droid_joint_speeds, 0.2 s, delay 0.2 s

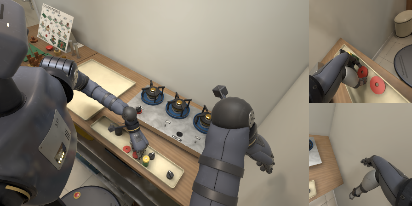R joints 85 18 -57 90 49 -103 55, 607 -59 432, 0 0 -100, 100 0 0, 96, tips 15 -12 123, 21 106 124, 4 106 125, -13 107 122, -28 104 102. L joints -11 48 -24 120 54 -52 -30, 335 190 19, 0 0 -100, -49 87 0, 21, tips 15 -22 125, 15 -73 125, 6 -44 68, -10 -40 60, -21 -40 55. Torso joints 823. Base. Camera 323 -285 871, 10 70 -71, 99 -6 9

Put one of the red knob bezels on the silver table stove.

[0.00, 0.00, 0.00, 0.01, 0.00, 0.00, 0.00, 0.00, 0.000, 0.000, 0.000, 0.000, 0.000, 0.000, 0.000, 0.000, 0.000, 0.000, 0.000, 0.000, 0.000, 0.000, 0.000, 0.02, 0.16, 0.28, 0.48, 0.11, -0.38, 0.31, 0.93, 0.000, 0.000, 0.000, 0.000, 0.000, 0.000, 0.000, 0.000, -0.007, 0.000, -0.005, -0.002, -0.001, -0.003, -0.006, 0.000, 0.000, 0.000, 0.00]
